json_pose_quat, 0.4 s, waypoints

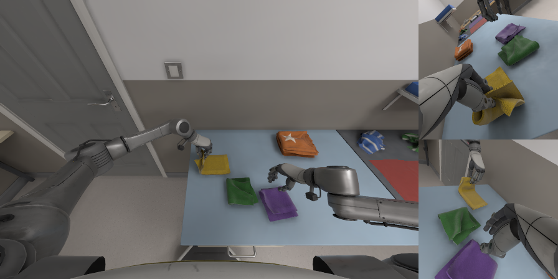R 395 -293 913, -6 12 -99, 88 47 0, 30, tips 15 28 134, 25 73 135, 6 74 135, -12 75 132. L 584 28 859, 0 4 -100, -5 100 4, 2, tips 16 -37 136, 27 -55 136, 8 -56 137, -11 -52 132. Base. Head 0 48. Camera 134 -1 1498, 67 0 -74, 0 -100 0
{"right": {"position": [0.395, -0.293, 0.913], "rotation": [0.058, -0.513, -0.855, -0.037], "gripper": 0.030, "thumb": [0.015, 0.028, 0.134], "index": [0.025, 0.073, 0.135], "middle": [0.006, 0.074, 0.135], "ring": [-0.012, 0.075, 0.132]}, "left": {"position": [0.584, 0.028, 0.859], "rotation": [0.001, 0.028, -0.999, -0.019], "gripper": 0.002, "thumb": [0.016, -0.037, 0.136], "index": [0.027, -0.055, 0.136], "middle": [0.008, -0.056, 0.137], "ring": [-0.011, -0.052, 0.132]}, "base": [0.000, 0.000, 0.000], "head": [-0.001, 0.837]}

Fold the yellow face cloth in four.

{"right": {"position": [0.395, -0.294, 0.913], "thumb": [0.015, 0.028, 0.133], "ring": [-0.012, 0.074, 0.132]}, "left": {"position": [0.585, -0.005, 0.864], "rotation": [0.005, 0.028, -0.996, -0.089], "gripper": 0.000, "thumb": [0.019, -0.065, 0.126], "index": [0.022, -0.041, 0.130], "middle": [0.006, -0.046, 0.132], "ring": [-0.011, -0.051, 0.132]}}
